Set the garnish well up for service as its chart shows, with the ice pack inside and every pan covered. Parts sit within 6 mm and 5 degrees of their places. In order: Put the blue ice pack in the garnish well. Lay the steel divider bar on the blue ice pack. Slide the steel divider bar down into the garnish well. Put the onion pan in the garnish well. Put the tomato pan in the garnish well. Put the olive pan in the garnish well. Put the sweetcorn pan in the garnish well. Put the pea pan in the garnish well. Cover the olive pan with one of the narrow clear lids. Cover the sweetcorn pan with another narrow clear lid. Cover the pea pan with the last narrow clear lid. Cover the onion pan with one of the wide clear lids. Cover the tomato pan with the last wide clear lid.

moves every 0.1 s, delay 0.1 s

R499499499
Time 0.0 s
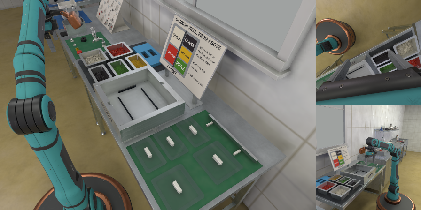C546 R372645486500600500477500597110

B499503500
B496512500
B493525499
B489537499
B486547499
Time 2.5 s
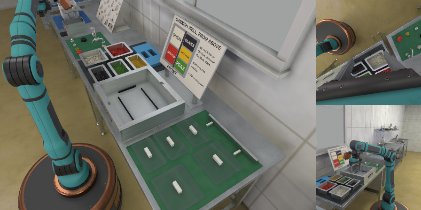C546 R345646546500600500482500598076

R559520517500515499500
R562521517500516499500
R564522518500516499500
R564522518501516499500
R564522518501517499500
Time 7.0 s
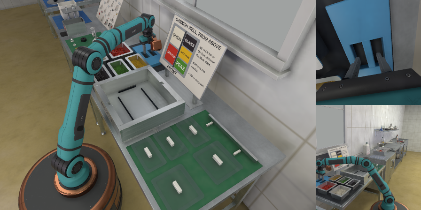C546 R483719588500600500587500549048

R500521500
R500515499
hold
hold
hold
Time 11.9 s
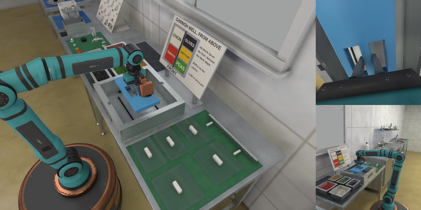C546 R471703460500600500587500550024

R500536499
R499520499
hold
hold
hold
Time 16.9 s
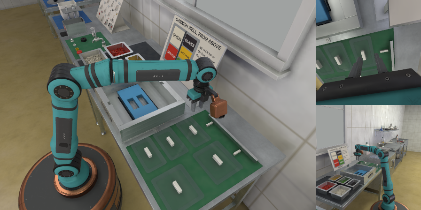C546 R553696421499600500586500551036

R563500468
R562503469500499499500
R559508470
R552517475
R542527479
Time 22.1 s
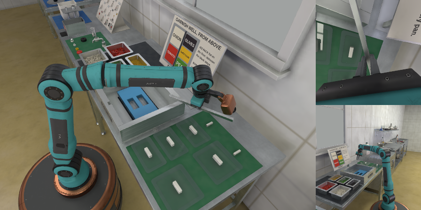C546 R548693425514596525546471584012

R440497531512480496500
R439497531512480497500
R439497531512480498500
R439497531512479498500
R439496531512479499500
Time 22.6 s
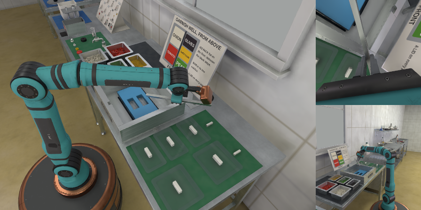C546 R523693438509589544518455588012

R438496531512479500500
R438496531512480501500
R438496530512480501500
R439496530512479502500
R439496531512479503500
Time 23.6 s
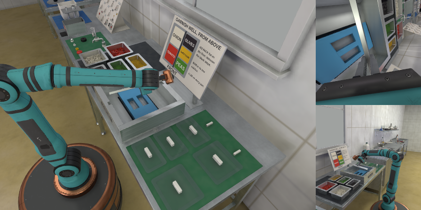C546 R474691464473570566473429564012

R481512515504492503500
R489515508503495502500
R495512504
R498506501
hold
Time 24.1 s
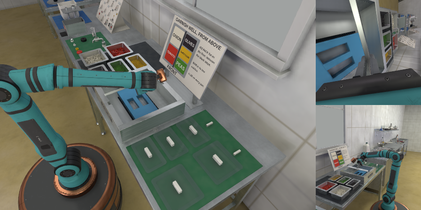C546 R466696471462564567468423556012

hold
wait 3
R500499499
R500499498
hold
hold
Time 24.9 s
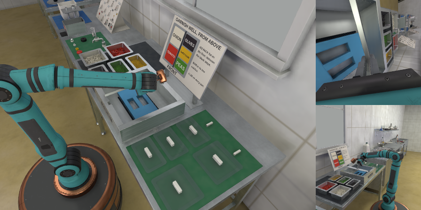C546 R466697470462564567468423556012

hold
R499502500
R499504500
R499504500
hold
R499499499
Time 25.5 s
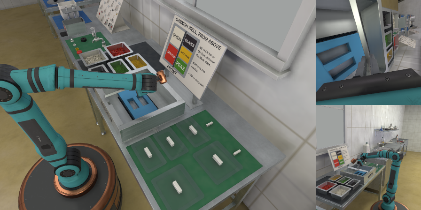C546 R466699470462564567468423556012

hold
hold
R499499500500500500536
hold
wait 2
R499499499
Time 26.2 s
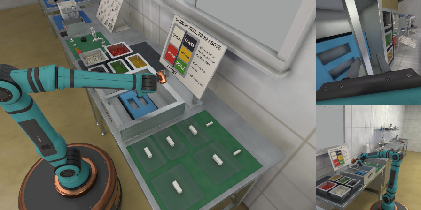C546 R466699470462564566468423556048

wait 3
R499500500497500498500
R499501499494500496500
R499502499489500494500
R499502499485500492500
R499503499483500490500
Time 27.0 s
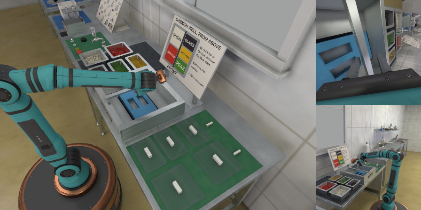C546 R466699470464569563466428560048

R499504498481500489500
R500503498481500488500
R500502498480500488500
R500502498480500489500
R500501498480500489500
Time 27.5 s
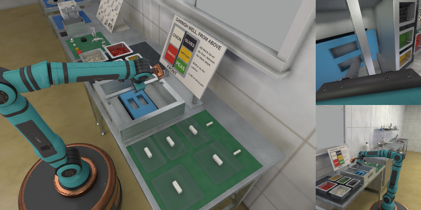C546 R466701470478589539456455578048

R500500499481500489500
R500499499481500488500
R500499499482500488500
R500498499482499489500
R499498499485500492500
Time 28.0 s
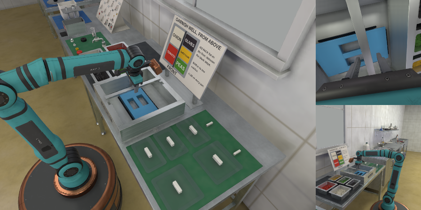C546 R467702469493599513451485586048

R499498499489500494500
R499499499494500496500
hold
hold
hold
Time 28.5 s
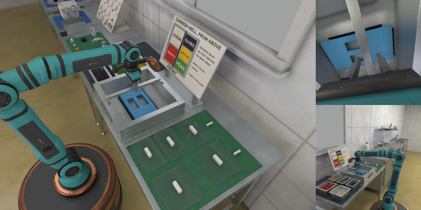C546 R467701469500600500450500587048

R499500499
R499501498
R500501498500501500500
hold
R499499499
hold
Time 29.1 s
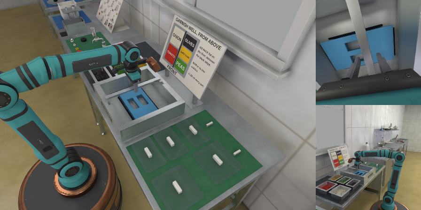C546 R467702469500600500451500587048

hold
hold
R500499500500500500460
R500499500500500500460
R499499499500500500465
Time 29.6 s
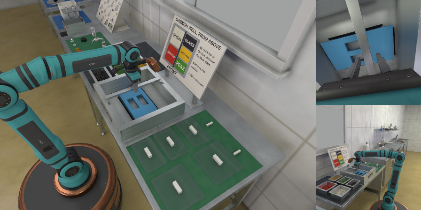C546 R467702469500600500451500587025

R499499499
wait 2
R500495498
R502492495
R506491489
R509493483500501500500
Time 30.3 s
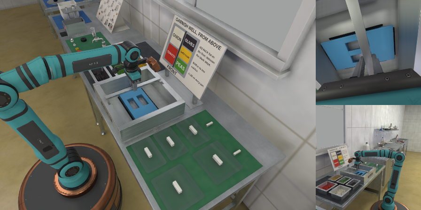C546 R467701468500600500451500587022

R510496481
R509498482500502500500
R506498488
hold
hold
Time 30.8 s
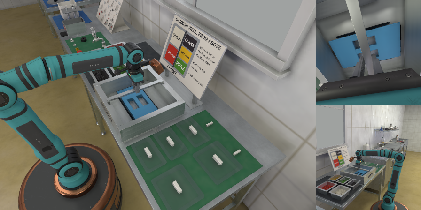C546 R471700462500600500452500588022

hold
hold
R499502498500498500500
R500505497500497500500
hold
R500501498
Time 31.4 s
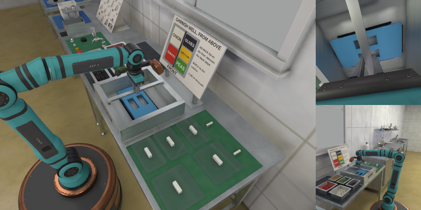C546 R471701461500600500451500587022

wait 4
R500499499500499500500
hold
hold
R499498499
hold
hold
hold
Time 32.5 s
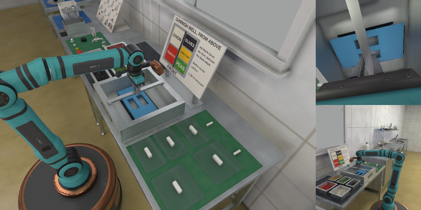C546 R472701460500600500449500586022

R499498499
R500498499500499500500
R499498499500500500500
R499499501500501500500
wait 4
R499499499
R499502499
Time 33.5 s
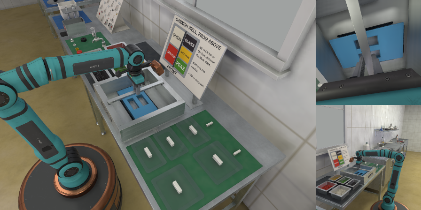C546 R472702461500600500450500587022

R499504499
R499505500
R499506500
R499506500
R499504499
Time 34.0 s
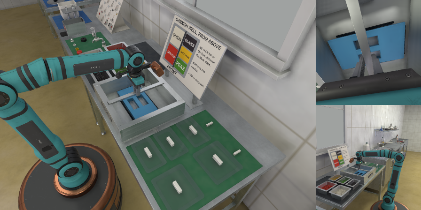C546 R472704461500600500450500587022

hold
hold
hold
R499498500500500500522
hold
hold
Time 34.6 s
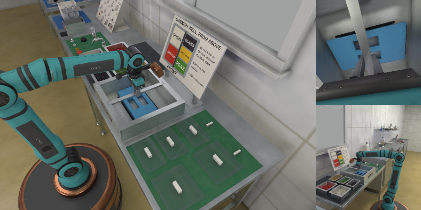C546 R472705461500600500450500587036

R499496499
R498490501500501500500
R496483503500502500500
R492479508500504500500
R487479514500506500500
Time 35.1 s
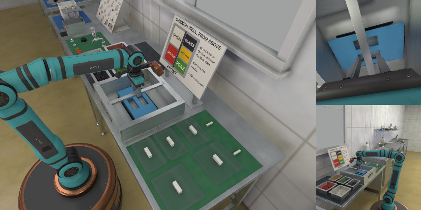C546 R471702461500600500451500587044

R479483525500511500500
R471489534500515500540
R465494543500519500540
R460497549500521500540
R458498552500523500521
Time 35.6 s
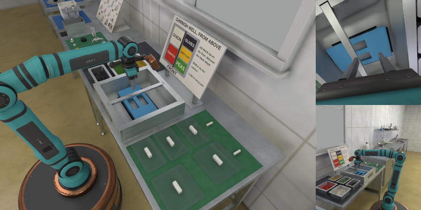C546 R462696472500600500466500594069

R457499553501523500500
R457499553501523500500
R456499553501523500500
R456500553501523501500
R456500553501524501500
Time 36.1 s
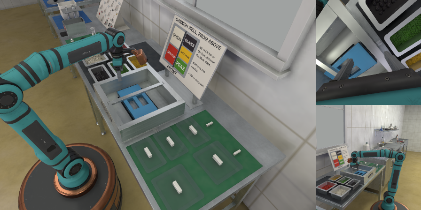C546 R445696494501600500498500600090

R457500553501524501500
R457499553500523501500
R457499553500523501500
R456499553500523501500
R456499553501523500500
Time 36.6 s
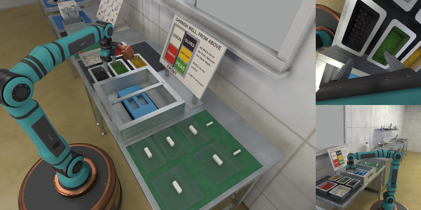C546 R427696516500600499532500595090

R456499553501523500500
R457500553501523500500
R457499553501523501500
R457500552500523501500
R457501552500523501500
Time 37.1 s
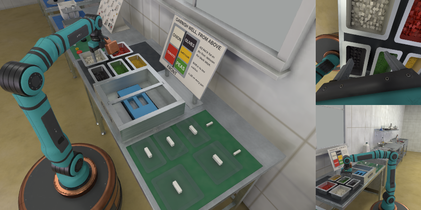C546 R409696538501600500562500579090

R459506550501522501500
R463511546501520501500
R470517537501517501500
R477522527500512501500
R486525517500508500500
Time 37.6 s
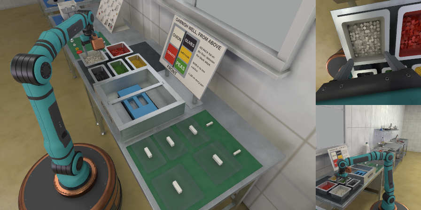C546 R393699558500600500583500556090

R492524509
R496516503
hold
hold
hold
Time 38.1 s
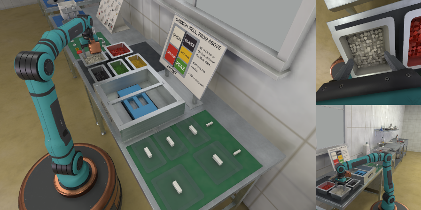C546 R389708563500600499587500550090

hold
R500508499
R500516500
R499523500
R499523499
R499516499
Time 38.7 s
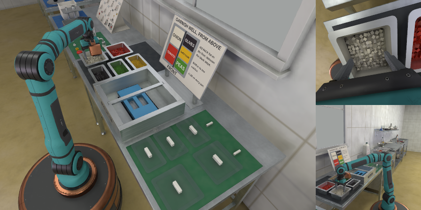C546 R389713563500600500587500550090

hold
hold
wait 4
R499498498
hold
hold
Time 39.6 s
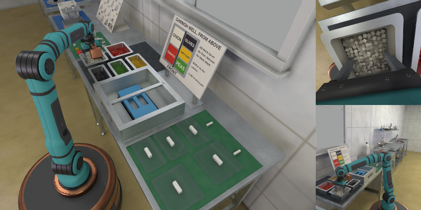C546 R389717563500600500587500550090

R500499499500500500520
R500499499
hold
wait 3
R499488499
R499475499
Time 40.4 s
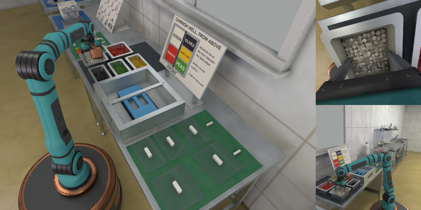C546 R389717563500600500587500550108

R499456498
R500443497
R505438494
R511440490
R519448484
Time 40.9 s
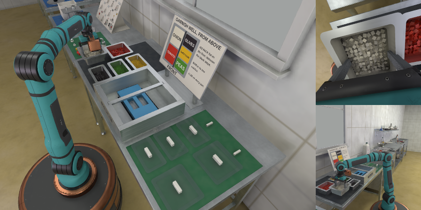C546 R390701563500600499587500550108

R526457477
R535470469501500500500
R543480463
R549489458
R552494455
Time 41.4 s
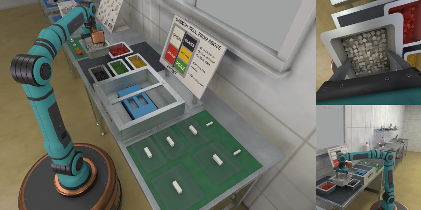C546 R404685551500600500587500550108

R553497454
R553497454
R553497454
R553497454
R553498454
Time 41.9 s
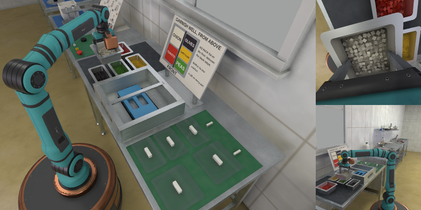C546 R424684535500600500586500550108

R553497454
R554498454
R554497453
R554498453
R554497454
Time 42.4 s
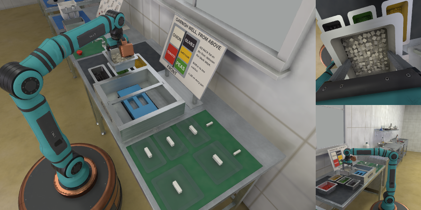C546 R447684516500600500587500550108

R554498454
R553499455
R549502457
R544505462
R532510472
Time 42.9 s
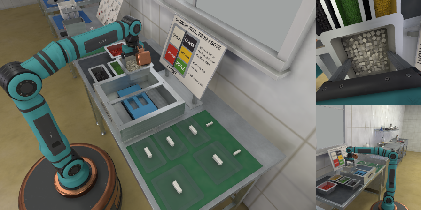C546 R469685498500600500587500550108

R521512481
R510509490
hold
hold
hold
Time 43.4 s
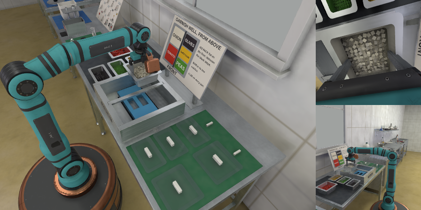C546 R478689490500600500587500550108

hold
R500505500
R500514500
R500524500
R499530499
R498532498
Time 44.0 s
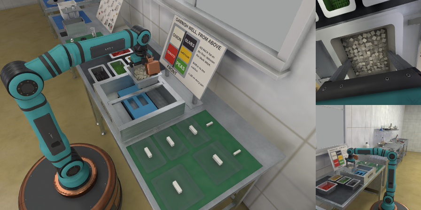C546 R479695490500600500587500550108

R499530498
R499523499
R499516499
R499508499
hold
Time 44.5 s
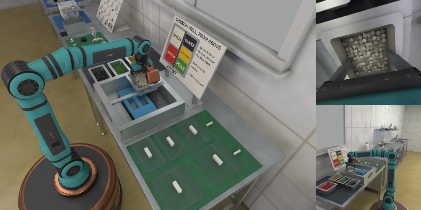C546 R479706490500600500587500550108

hold
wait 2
R499499499500500500490
R499498499500500500490
R499498499500500500490
R499495499500500500492
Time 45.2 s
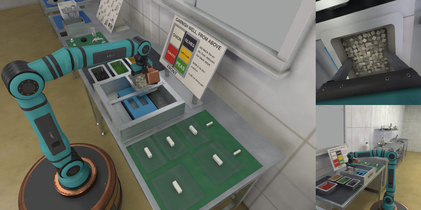C546 R478707490500600500587500550098

R499488500
R498479503
R494473509
R490472518
R483479530
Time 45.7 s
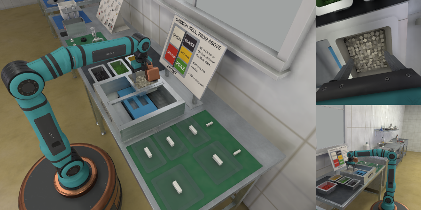C546 R478702491500600500587500550090

R478487543
R472494553
R469497560
R467498563
R466498564
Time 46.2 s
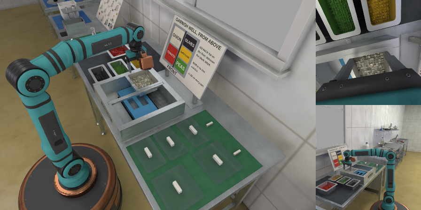C546 R469696509500600499587500550090

R466499564
R465499564
R466499565
R466499565
R466499565
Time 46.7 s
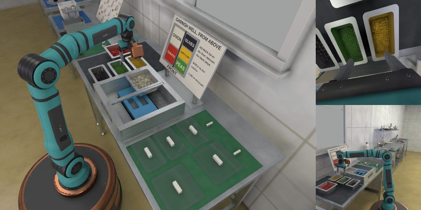C546 R455696536501600499587500550090

R466499564
R466499564
R466500564
R466503564
R468507561
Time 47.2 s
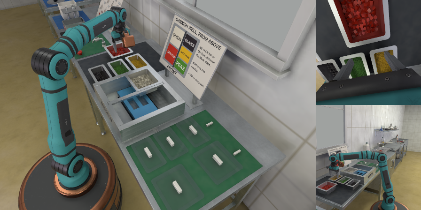C546 R441696564501600499587500550090

R472515552
R478522540
R486526525
R491526514
R496518506
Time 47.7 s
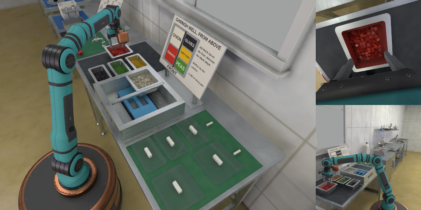C546 R430704585500600499587500550090

hold
hold
hold
R500508499
R500517499
